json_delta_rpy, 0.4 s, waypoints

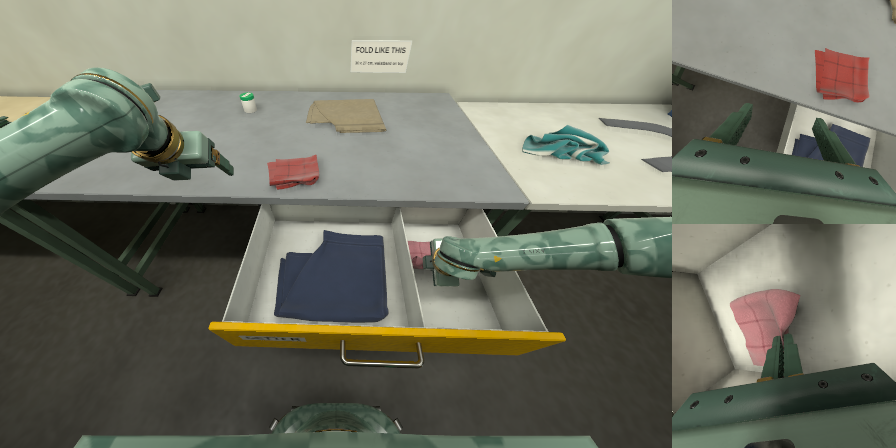R 495 -279 712, 40 -18 -90, -91 2 -41, 3. L 575 277 981, 55 2 -83, 7 -100 2, 85. Base. Head 0 50. Camera 182 0 1277, 64 0 -77, 0 -100 0

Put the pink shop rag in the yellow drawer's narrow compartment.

{"right": {"position": {"x": -13.0, "y": 2.2, "z": -11.1}, "rotation": {"roll": 0.5, "pitch": 1.6, "yaw": 0.1}, "grip": 0.18}, "left": {"position": {"x": 0.1, "y": 0.1, "z": 0.0}}, "base": {"forward": 0.0, "left": -0.1, "turn_left": 0.0}}
